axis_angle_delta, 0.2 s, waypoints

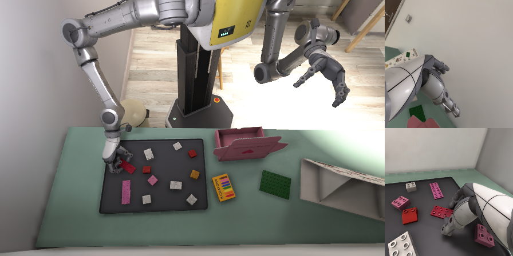R 312 -611 14, 44 23 -87, 48 -88 1, 17, tips 16 27 122, 17 73 123, 7 47 80, -11 44 71. L 525 15 440, 47 -86 -20, -88 -46 -10, 104, tips 9 10 133, 25 -112 135, 6 -113 135, -11 -113 131. Base. Camera 677 -520 943, -38 25 -89, 47 88 5

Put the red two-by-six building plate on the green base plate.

right position: 0.0 0.0 -0.2; rotation: -0.46 0.28 0.85 0.7; gripper: 1.2; thumb: 0.0 0.4 0.0; index: 0.1 -0.5 0.0; middle: 0.0 0.0 0.0; ring: 0.0 0.0 0.0
left position: 0.0 0.1 -0.1; rotation: -0.74 -0.67 0.07 0.1
base: 0.0 0.0 0.0
